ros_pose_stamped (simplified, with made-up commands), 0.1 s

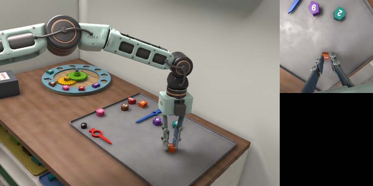R 599 -387 36, -5 -7 -100, 79 -61 0, 23. Base. Camera -129 -754 639, 72 51 -46, 61 -79 8
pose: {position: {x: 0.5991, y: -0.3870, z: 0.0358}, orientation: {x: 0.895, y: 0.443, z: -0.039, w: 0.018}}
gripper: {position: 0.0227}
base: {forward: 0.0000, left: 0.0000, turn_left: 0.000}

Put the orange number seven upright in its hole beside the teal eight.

pose: {position: {x: 0.5995, y: -0.3838, z: 0.0438}, orientation: {x: 0.897, y: 0.439, z: -0.040, w: 0.018}}
gripper: {position: 0.0000}
base: {forward: -0.0001, left: 0.0002, turn_left: 0.000}
